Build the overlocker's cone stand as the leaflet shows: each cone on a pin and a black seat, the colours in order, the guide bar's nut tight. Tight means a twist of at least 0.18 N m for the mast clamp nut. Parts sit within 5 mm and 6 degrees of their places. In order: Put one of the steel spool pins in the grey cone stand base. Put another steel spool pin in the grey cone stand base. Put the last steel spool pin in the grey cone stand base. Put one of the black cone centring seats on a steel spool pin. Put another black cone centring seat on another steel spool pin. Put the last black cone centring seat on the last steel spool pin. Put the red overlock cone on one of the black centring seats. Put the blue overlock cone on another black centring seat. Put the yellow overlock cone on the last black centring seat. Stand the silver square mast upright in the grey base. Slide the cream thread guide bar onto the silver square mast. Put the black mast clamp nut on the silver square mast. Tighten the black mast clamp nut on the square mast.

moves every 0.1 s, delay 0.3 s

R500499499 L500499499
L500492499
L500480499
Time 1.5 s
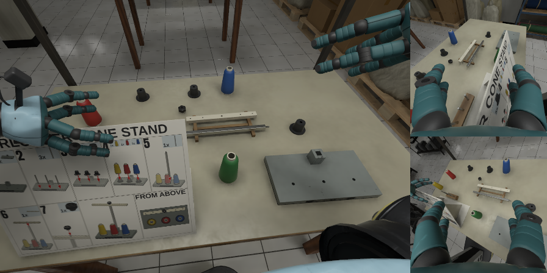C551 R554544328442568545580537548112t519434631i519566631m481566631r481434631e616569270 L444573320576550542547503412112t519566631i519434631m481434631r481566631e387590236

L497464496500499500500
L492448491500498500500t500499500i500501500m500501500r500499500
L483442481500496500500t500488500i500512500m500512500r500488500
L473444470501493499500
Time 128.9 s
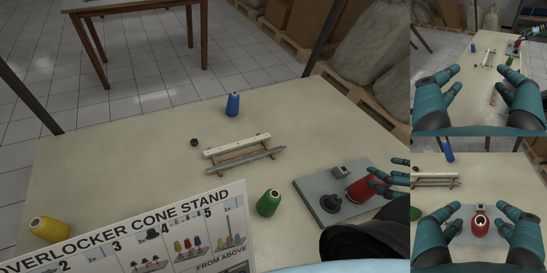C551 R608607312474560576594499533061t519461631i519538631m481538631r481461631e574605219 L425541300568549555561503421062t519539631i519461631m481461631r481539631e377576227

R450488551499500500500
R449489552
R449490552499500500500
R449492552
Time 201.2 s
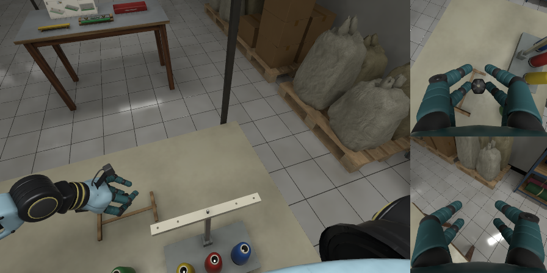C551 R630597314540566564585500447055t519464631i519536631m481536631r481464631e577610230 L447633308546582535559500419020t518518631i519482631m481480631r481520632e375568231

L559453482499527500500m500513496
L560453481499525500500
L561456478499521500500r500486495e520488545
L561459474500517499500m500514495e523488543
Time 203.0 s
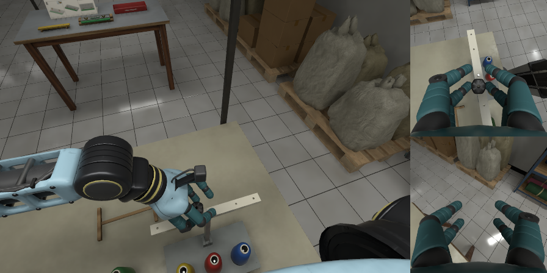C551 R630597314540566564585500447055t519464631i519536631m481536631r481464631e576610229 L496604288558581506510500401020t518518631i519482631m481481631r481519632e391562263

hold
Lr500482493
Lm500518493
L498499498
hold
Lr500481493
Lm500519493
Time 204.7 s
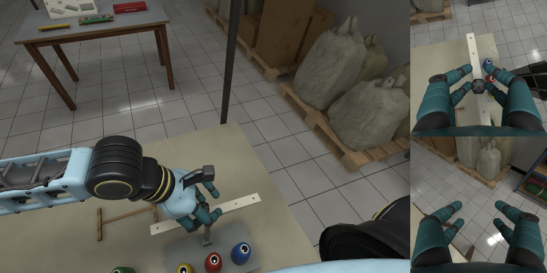C551 R630597314540566564585500447055t519464631i519536631m481536631r481464631e576610229 L501605289558581506510500401020t518518631i519482631m481481631r481519632e396562267

L499502498
Lr500478491
hold
hold
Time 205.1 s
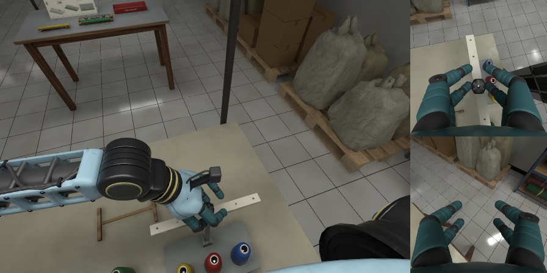C551 R630597314540566564585500447055t519464631i519536631m481536631r481464631e576610229 L502607289558581506510500401020t518518631i519482631m481481631r481519632e396563267

L499501499m500522491
L499502499t500506500i500494500m500516493r500484492
L499503499t500511500i500489500m500509494r500490494
Lm500508494r500492494
Lm500506495r500493495
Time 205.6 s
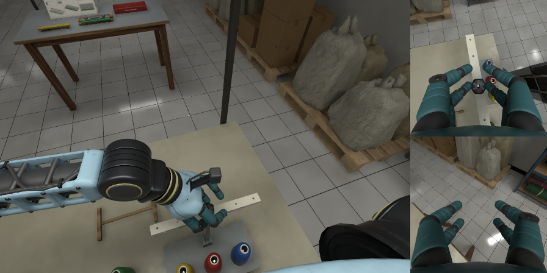C551 R630597314540566564585500447055t519464631i519536631m481536631r481464631e576610229 L502607289558581506510500401020t518518631i519482631m481481631r481519631e396564267

Lm500505497r500495497
Lm500503498r500496498
Lm500501499r500498499
L499499498m500500501r500499500
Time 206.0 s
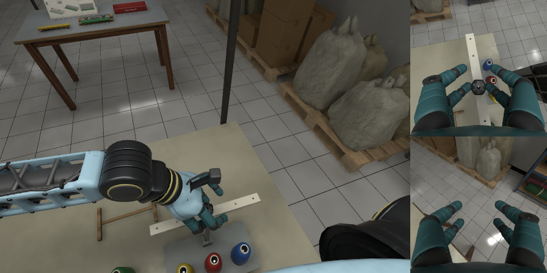C551 R630597314540566564585500447055t519464631i519536631m481536631r481464631e576610229 L502608289558581506510500401041t519529631i519471631m481480628r481520628e396564267

Lm500499501r500501500
Lm500498501r500502501
Lm500497501r500504501
Lm500495502r500506502
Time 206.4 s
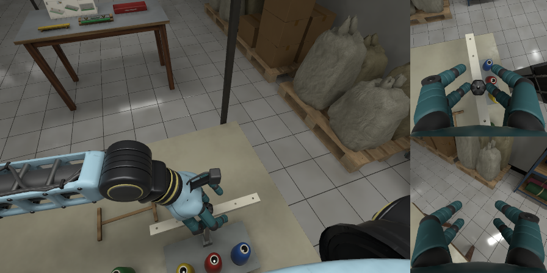C551 R630597314540566564585500447055t519464631i519536631m481536631r481464631e576610229 L502608289558581506510500401042t519529631i519471631m481478629r481521629e396564267

Lm500494502r500506502
Lr500505501
Lr500503501
hold
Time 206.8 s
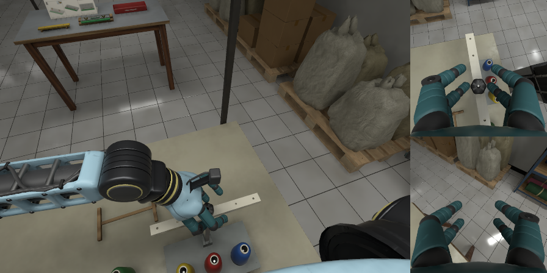C551 R630597314540566564585500447055t519464631i519536631m481536631r481464631e576610229 L502608289558581506510500401042t519529631i519471631m481473631r481527631e396564267

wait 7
L499500498500500504500
L499500498499500508500
L498501498499500513500
L498501499498500517500
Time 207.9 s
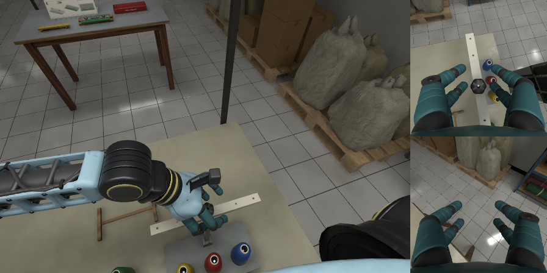C551 R630597314540566564585500447055t519464631i519536631m481536631r481464631e576610229 L502608289557582506510500401042t519529631i519471631m481472631r481529631e396564267

L498501499498500521500
L497502499498500523500
L497502498498500524500
L497502498498500524500e537476521
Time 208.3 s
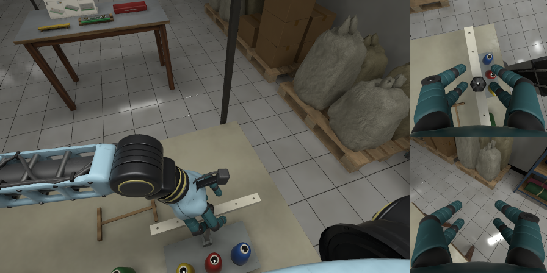C551 R630597314540566564585500447055t519464631i519536631m481536631r481464631e576610229 L501609289543590504510499401042t519529631i519471631m481472631r481529631e402559272

L497502497498500523500
L497502497498500522500
L498501498499500518500
L498501498499500514500
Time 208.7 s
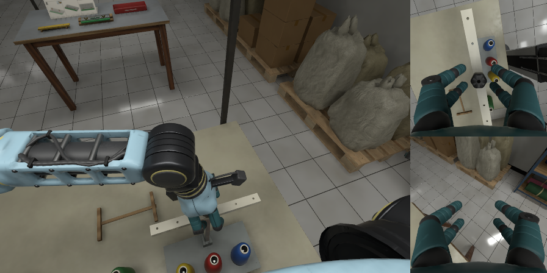C551 R630597314540566564585500447055t519464631i519536631m481536631r481464631e576610229 L500610289519598501510499401042t519529631i519471631m481472631r481529631e413552279

L498500499500500509500
hold
L499500498500500502500
hold
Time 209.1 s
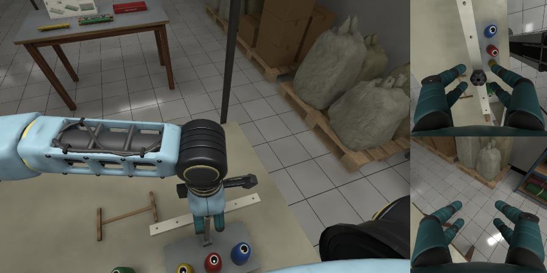C551 R630597314540566564585500447055t519464631i519536631m481536631r481464631e576610229 L499610289502600500510500401042t519529631i519471631m481472631r481529631e422548282

hold
hold
L500499499500478500500t500494500i500506500m500507500r500494500
L499499499500456500500t500488500i500512500m500511500r500488500
L499499499500438500500t500492500i500509500m500508500r500492500e501497500
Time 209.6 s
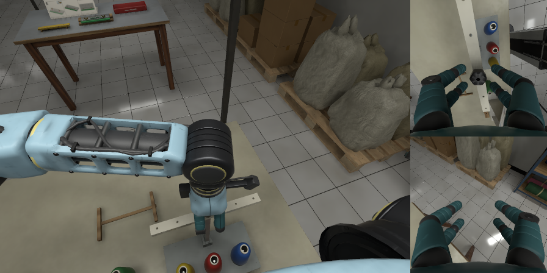C551 R630597314540566564585500447055t519464631i519536631m481536631r481464631e576610229 L499610288500600500510500401042t519529631i519471631m481472631r481529631e423548282

L499500499500430500500t500496499i500506499m500507498r500493498
L499500499501428500500t500497500i500504500m500503500r500496500
L500500499500431500500t500496499i500505498m500506498r500494498
L500500499500449500500t500493498i500510497m500511497r500490497
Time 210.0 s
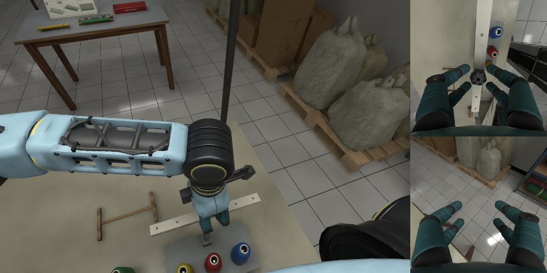C551 R630597314540566564585500447055t519464631i519536631m481536631r481464631e576610229 L499610289500600500552500414023t519519631i519480631m481480631r481520631e423548282

L500499499500470500500t500499500i500502500m500502500r500498500
Lt500497500i500506499m500505499r500495499
Lt500499502i500500502m500501502r500500502
L499500498t500497501i500501502r500499502
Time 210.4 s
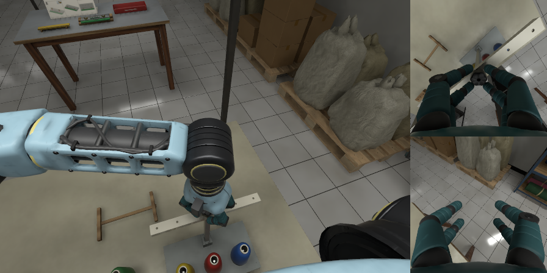C551 R630597314540566564585500447055t519464631i519536631m481536631r481464631e576610229 L499610289500600500594500467011t519514630i519486629m481488629r481513629e423548282

Lt500497501i500501502m500502502r500499502
Lt500495500i500503501m500503501r500496501
Lt500495500i500505500m500505500r500495500
Lt500494500i500506500m500506500r500494500
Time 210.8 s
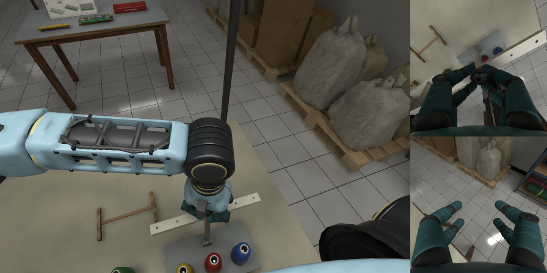C551 R630597314540566564585500447055t519464631i519536631m481536631r481464631e576610229 L499610289500600500596500473009t518513631i519487631m481489631r481512631e423548282

Li500506499r500494499
Lt500497498i500504498m500505498
Lt500492496i500511495m500512494r500488495
Lt500488494i500517492m500518491r500483492
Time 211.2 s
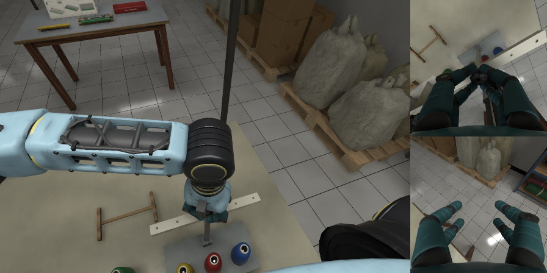C551 R630597314540566564585500447055t519464631i519536631m481536631r481464631e576610229 L499610289500600500596500473002t519508632i519490632m481492632r481509632e423548282

L499499499500504500500t500487494i500518491m500519490r500482490
L499499499500523500500m500518491r500483491e500497500
L499499499500545500500t499489495
L500499498500563500500
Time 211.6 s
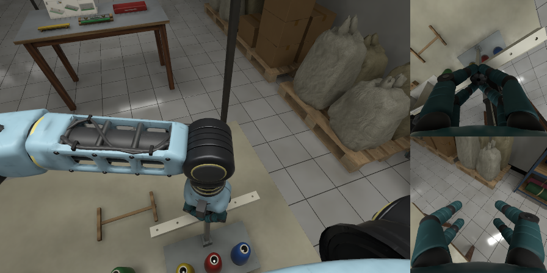C551 R630597314540566564585500447055t519464631i519536631m481536631r481464631e576610229 L499610289500600500596500472000t519506631i519493631m481495631r481505631e423548282

L500499498500571500500
L500499498500574499500
L499499499500576499500e500501500
L499499499500576499500
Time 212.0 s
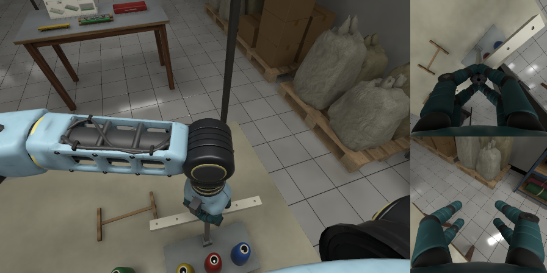C551 R630597314540566564585500447055t519464631i519536631m481536631r481464631e576610229 L499611289500600500574500432000t520504630i519494631m481496630r481504631e423548282

L499499499500576500500
L499499498500576500500
L500499498500576500500
L500499498500576500500e500499500
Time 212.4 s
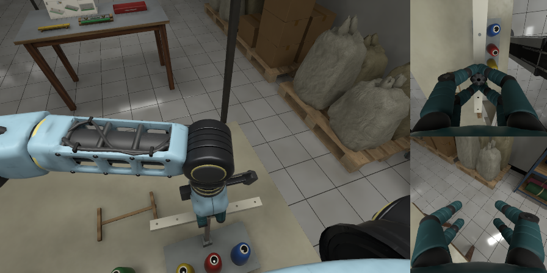C551 R630597314540566564585500447055t519464631i519536631m481536631r481464631e576610229 L499611289500600500501500400000t520504630i519494631m481496630r481504631e423549282

L499499498500576500500
L499499498500576500500
L499499499500576500500
L499499499500576500500
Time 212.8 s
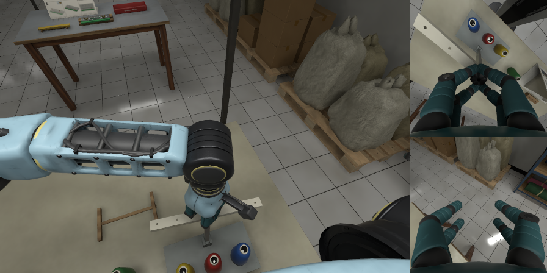C551 R630597314540566564585500447055t519464631i519536631m481536631r481464631e576610229 L499611289500600500428500431000t520504630i519494631m481496630r481504631e423549282

L499499499500576500500e500498500
L499499498500576500500
L499499498500576500500
L500499498500576500500
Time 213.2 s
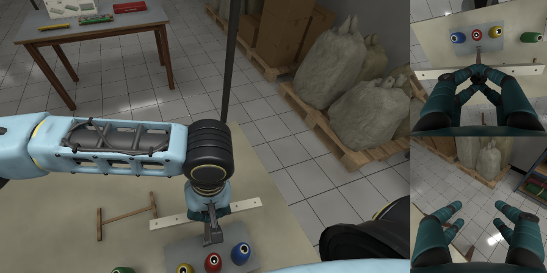C551 R630597314540566564585500447055t519464631i519536631m481536631r481464631e576610229 L499611289500600500400500506000t520504630i519494631m481496630r481504631e423550282

L500499499500576500500
L499499499500576500500e500498500
L499499499501576500500
L499499498501575500500
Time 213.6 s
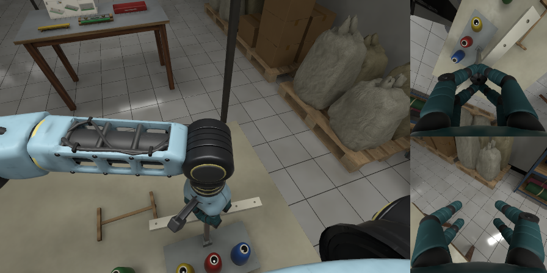C551 R630597314540566564585500447055t519464631i519536631m481536631r481464631e576610229 L499610289500600499437500578000t520504630i519494631m481497630r481504631e423550282

L499499498501575500500
L499499498500576500500
L499499499500576500500e500498500
L499499499500576500500
